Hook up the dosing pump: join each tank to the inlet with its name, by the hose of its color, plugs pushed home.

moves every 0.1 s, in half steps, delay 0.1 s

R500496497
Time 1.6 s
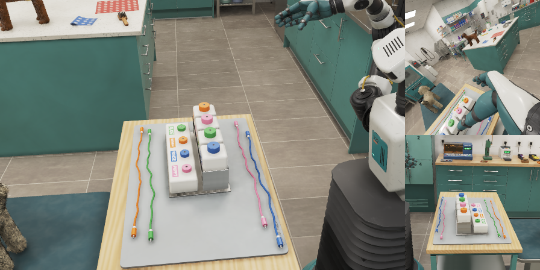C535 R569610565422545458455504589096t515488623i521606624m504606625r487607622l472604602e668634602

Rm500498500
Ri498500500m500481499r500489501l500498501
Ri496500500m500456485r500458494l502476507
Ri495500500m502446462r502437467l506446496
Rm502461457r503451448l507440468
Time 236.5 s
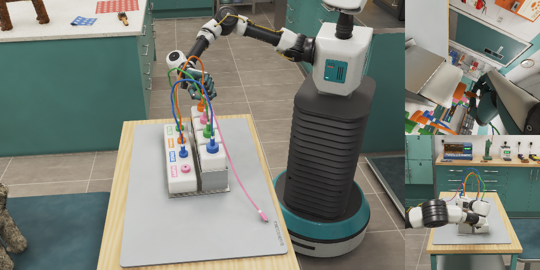C535 R497677560496528404600497495000t516536605i518558608m507544563r490542556l478542551e522640665

R497516500
R497516500
R497518500
R497520500
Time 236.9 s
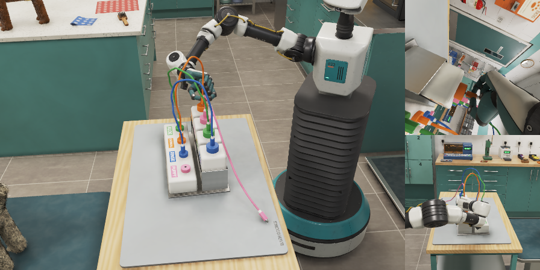C535 R497677560496528404600497495000t515536605i518558608m507544563r490542556l478542551e522641664

hold
hold
hold
hold
R496518498501486501500
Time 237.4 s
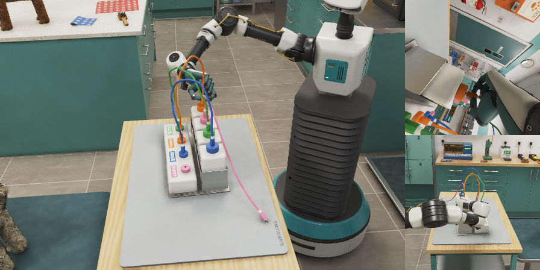C535 R497678560496528404600497495000t514536605i518558608m507544563r490542556l478542551e522641664

R496518498501472501500
R496518496501466501500
R496518496500470500500
R497518497500492500500
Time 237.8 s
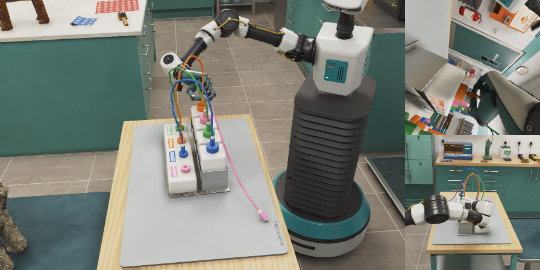C535 R497678560510528405599497510000t514536605i518559608m507544563r490542556l478542551e522641654

R499518499501518501500
R499518499501532501500
R499516499500534500500
R499512499500534500500
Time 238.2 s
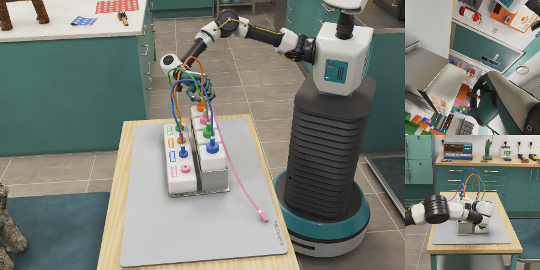C535 R496679560505528404600497504000t514536605i518559608m507544563r490542556l478542551e522641657

R501512499501536501500
R501512499501536501500
R501512499500530503500
R500512500499508501500
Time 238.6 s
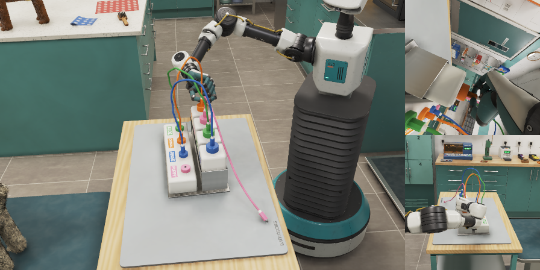C535 R496679560481529406598497480000t515536605i518558608m507544563r490542556l478542551e522644673

R499512499500482500500
R499512499501470501500
R499512499500470503500
R500512500499480501500
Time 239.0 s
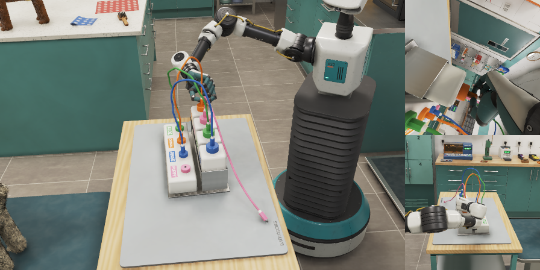C535 R496679560487529405599497485000t515536605i518558608m507544563r490542556l478542551e522643669

hold
hold
R500512500501498501500
hold
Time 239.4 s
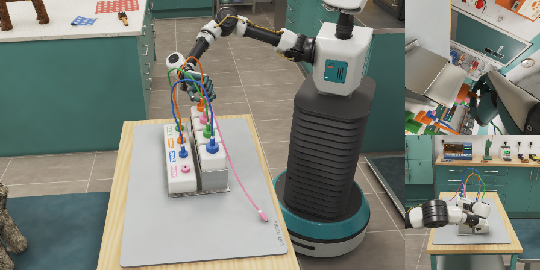C535 R496679560495528404600497494000t515536605i518559608m507544563r490542556l478542551e522641664

hold
R501508499
R501504499t504517490i504480487m500501500r499501500
R501502501t501506497i501492497m500501500r500501500
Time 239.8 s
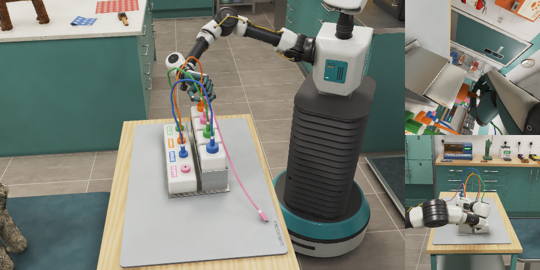C535 R496679560496529404600497495000t515536605i518558608m507544563r490542556l478542551e522641663

R501500501t500499500i500501500m500499500r500499500
Rt500496501i500502500m500499500r500499500
R501498499t500494501i500503499
R504496502t501493501i499505499m500499505r500499502l500499501
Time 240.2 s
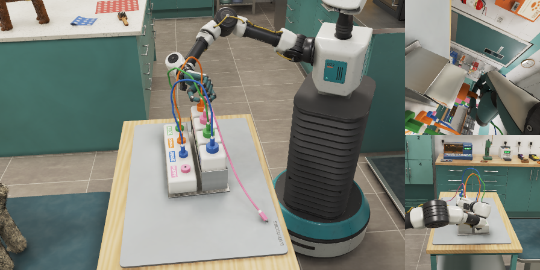C535 R496679560496529404600497495005t515533605i518562609m507544563r490542556l478542551e522641664

R504494507i499506499m500500506r500499506l501497503
R506490524t502497500m500501507l500498505
R507484540i500501500m500500506l500499503
R507478556t501500501i500499500r500500502l500500502
